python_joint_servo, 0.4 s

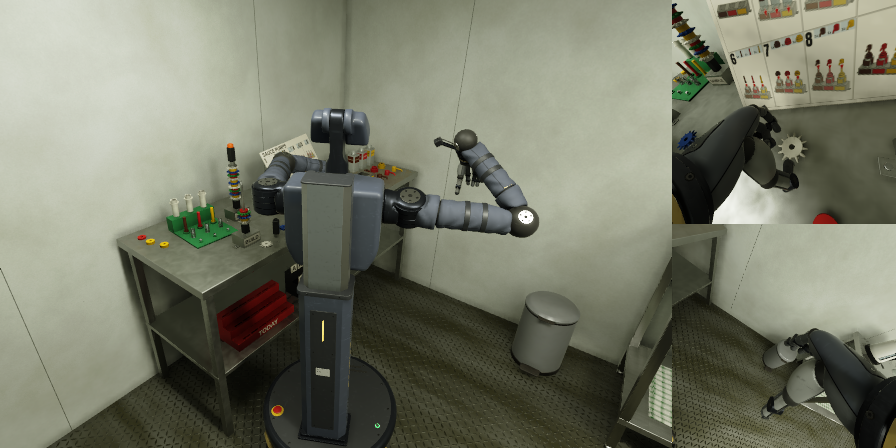R joints 111 98 -66 133 -95 108 -123, 330 -430 1084, 0 0 -100, 87 -50 0, 96, tips 15 -12 123, 21 106 124, 4 106 125, -13 107 122, -28 104 102. L joints 92 10 -113 61 69 -95 156, 672 171 827, 32 4 -95, 11 -99 0, 30, tips 16 -15 107, 16 -78 108, 6 -43 74, -10 -40 66, -22 -39 59. Torso joints 601. Base. Camera -1067 -161 1613, 88 13 -46, 15 -99 2
right.servo_j([1.944, 1.712, -1.148, 2.321, -1.657, 1.886, -2.142])
right.gripper.move(0.096)
right.move_thumb(0.015, -0.012, 0.123)
right.move_index(0.021, 0.106, 0.124)
right.move_middle(0.004, 0.106, 0.125)
right.move_ring(-0.013, 0.107, 0.122)
right.move_little(-0.028, 0.104, 0.102)
left.servo_j([1.598, 0.182, -1.968, 1.071, 1.199, -1.657, 2.716])
left.gripper.move(0.030)
left.move_thumb(0.016, -0.015, 0.107)
left.move_index(0.016, -0.078, 0.108)
left.move_middle(0.006, -0.043, 0.074)
left.move_ring(-0.010, -0.040, 0.066)
left.move_little(-0.022, -0.039, 0.059)
torso.move(0.601)
base.move(0.000, 0.000, 0.000)

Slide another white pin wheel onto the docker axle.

left.servo_j([1.546, 0.188, -1.977, 1.067, 1.159, -1.612, 2.743])
left.gripper.move(0.031)
left.move_index(0.015, -0.078, 0.108)
left.move_middle(0.006, -0.043, 0.073)
left.move_little(-0.021, -0.039, 0.059)
